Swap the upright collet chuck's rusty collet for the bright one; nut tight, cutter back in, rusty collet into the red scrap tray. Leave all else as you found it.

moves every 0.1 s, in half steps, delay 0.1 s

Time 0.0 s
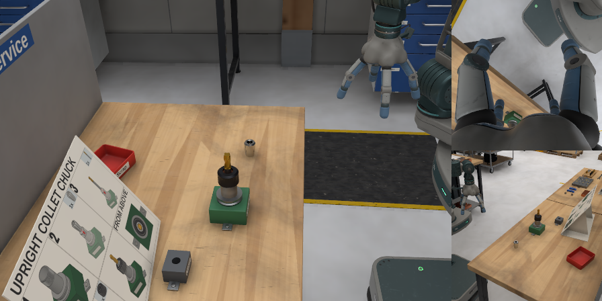C535 R590658529501600500492500400160t500407658i593500658m500593658r407500658e653602559

hold
B500500504
B500500515
B500500530
R499500498 B500500545
B500500556
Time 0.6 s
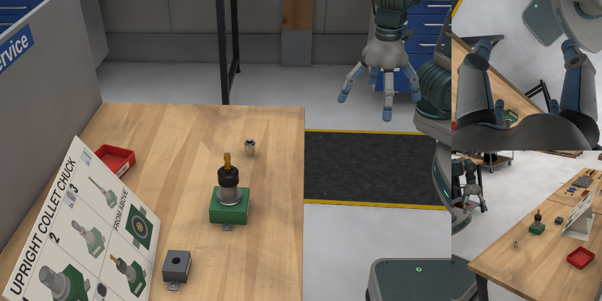C535 R589658524500600500498500400160t500407658i593500658m500593658r407500658e651602557

B500500564
B500500568
B500500570
B500500569
B500500564
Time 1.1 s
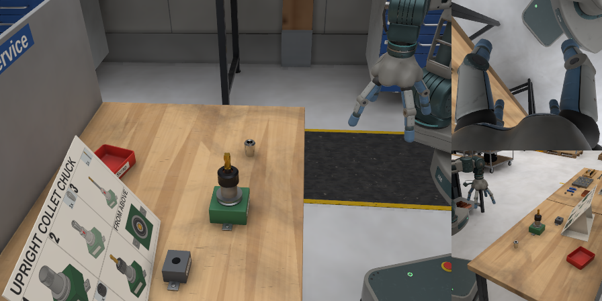C535 R591658501500600501523500403160t500407658i593500658m500593658r407500658e643602549

B500500556
B500500546
B500500534
B500500519
B502500504
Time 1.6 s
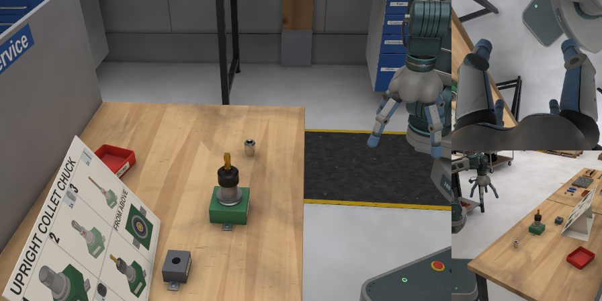C535 R596658485500600501541501409160t500407658i593500658m500593658r407500658e637602541

R501500502 B508500493
B519500483
B530499475
B540499467
R496502501 B549498462
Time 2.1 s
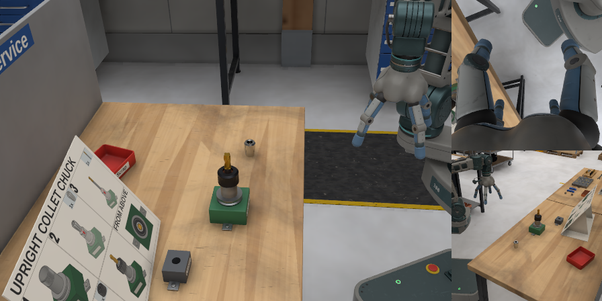C535 R585658486500600501536501407160t500407658i593500658m500593658r407500658e631602540

B555498457
B560497453
B563497451
B564497451
B563497452
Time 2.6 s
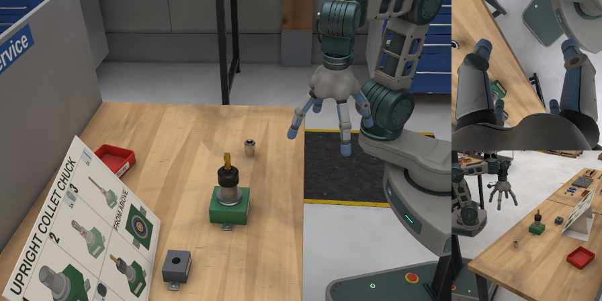C535 R549658493500600501518500402160t500407658i593500658m500593658r407500658e606602538

B560497454
B555498458
B548498464
B539499470
B528499479
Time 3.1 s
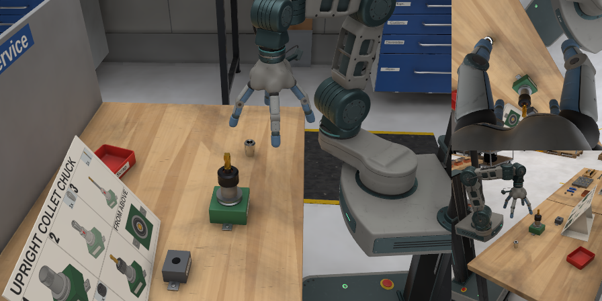C535 R518658505501600500502500400160t500407658i593500658m500593658r407500658e580602540

R504498499 B518499487
hold
hold
hold
hold
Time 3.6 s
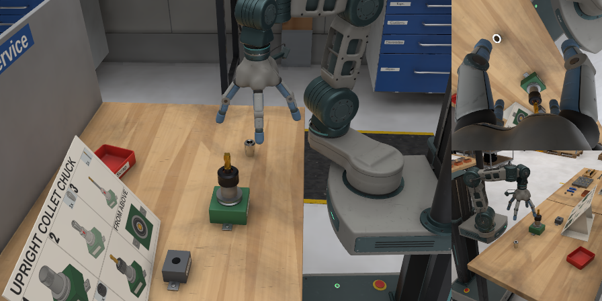C535 R512658507500600500499500400160t500407658i593500658m500593658r407500658e573602541

hold
R491498486500516500500t500512500i488500500m500488500r512500500 B500500500
R480496469500530500500
R467494447500536500500t500511500i489500500m500489500r511500500e450492486
R460492437500536500500t500510499i490500499m500490499r510500499e441494479
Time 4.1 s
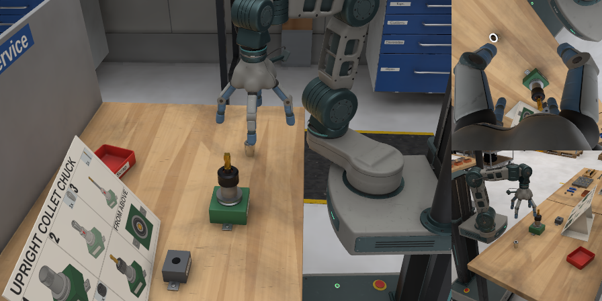C535 R509658503501600501485501401146t500418658i583500658m500583658r417500658e570602540

R460492439500532500500t500511500i490500500m500490500r510500500e452498473
R463494442498526501500t500511500i489500500m500489500r511500500
R468492445498526501500t500512500i489500500m500489500r511500500
R463494442498530501500t500511500i489500500m500489500r511500500
R460504439498534501500t500511500i489500500m500489500r511500500
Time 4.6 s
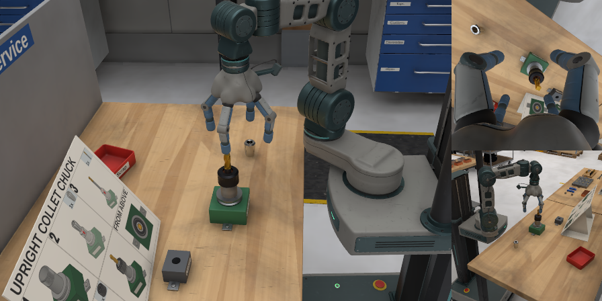C535 R499656487501600501457501410116t500433658i569500658m500569658r431500658e556601532

R469524453501534502500t500512500i489500500m500489500r511500500e464508471
R483540474498532501500t500512500i489500500m500489500r511500500e478506490
R493542492498532501500t500511500i489500500m500489500r511500500
R498540494498534501500t500505500i489500500m500489500r511500500
R501526497498524501500t500503500i495500500m500495500r505500500
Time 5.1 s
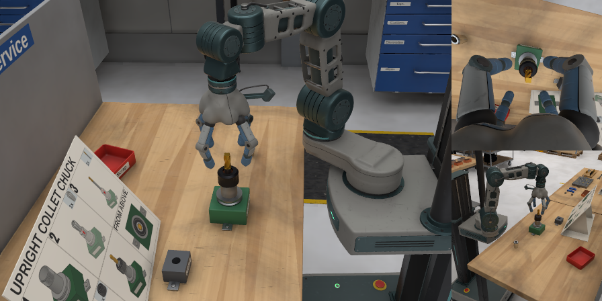C535 R493664478501600500431501428084t500451658i553500658m500553658r447500658e547602525

Rt500502499i498500499m500498499r502500499
R499500503t500507498i492500498m500492498r508500498
Rt500501500i498500500m500498500r502500500
hold
Rt500497501
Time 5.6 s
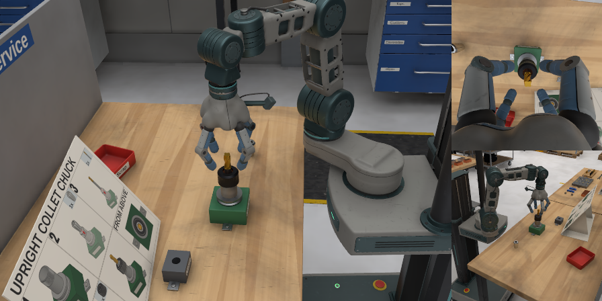C535 R493666478501600500426500433072t500455657i546500657m500546657r454500657e548602525

Ri501500500m500501500r499500500
Rt500499500
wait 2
R500514500500516500500t500505500i495500500m500495500r505500500
R497526499500532500500
R497532499500538500500t500505500i495500500m500495500r505500500
R497534497500538500500t500501500i499500500m500499500r501500500
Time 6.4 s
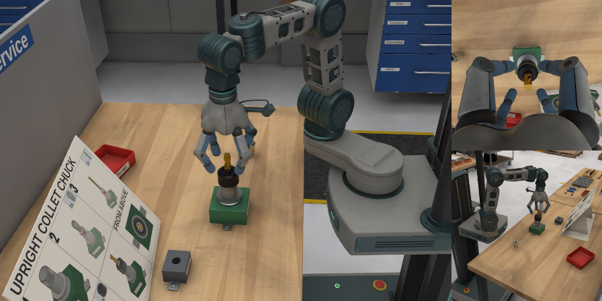C535 R493669478501600500417500445068t500457657i544500657m500544657r456500657e548602525

R497534499500538500500t500507499i490500498m500490498r510500498
R500532500500538500500t500502500i497500500m500497500r503500500
R500528500500538500500t500508498i488500497m500488497r512500497
R500524500500534500500t500499501i502500501m500502501r498500501
R500514500500522500500
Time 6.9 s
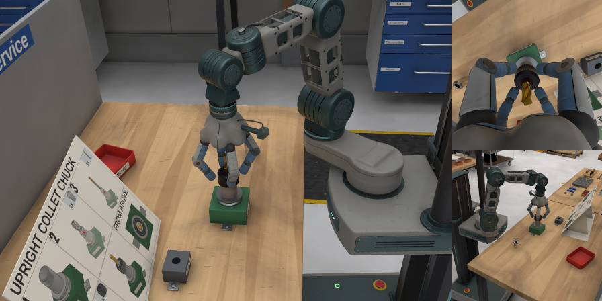C535 R492678478501600500403501478053t500463656i536500656m500536656r464500656e547602524

Rt500496501
hold
hold
Rt500505500i495500500m500495500r505500500
hold
Rt500505500i495500500m500495500r505500500
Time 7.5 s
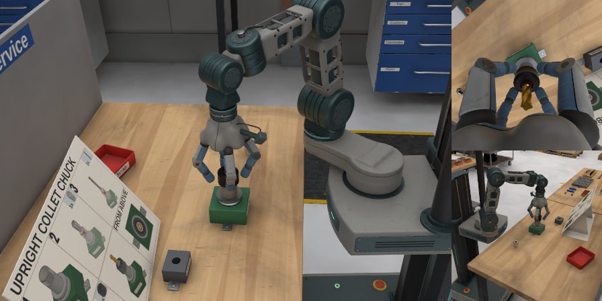C535 R492679478501600500401501484059t500461657i539500658m500539658r461500658e547602524

Rt500505500i495500500m500495500r505500500
Rt500505500i495500500m500495500r505500500
Rt500501500i498500500m500495500r505500500
Rt500499500i500500499m500495500r505500500
Rt500507498i491500497m500492497r508500497
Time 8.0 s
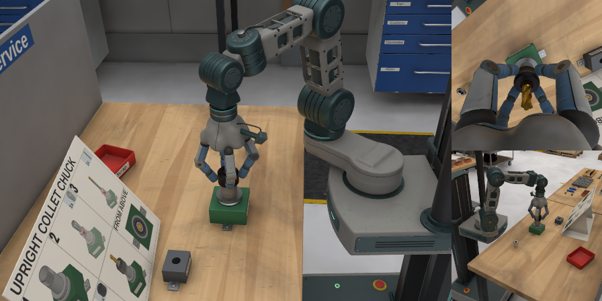C535 R492679478501600500401501484047t500465658i534500658m500532658r468500658e547602524

Rt500518493i475500490m500478490r522500490
Rt500527487i462500480m500465480r535500480
R500500500500492500500t500528486i460500477m500462477r538500477
R498498501500458500500m500463478
R498498501500420500500
R498498501500400500500r537500478
R498498501501396502500
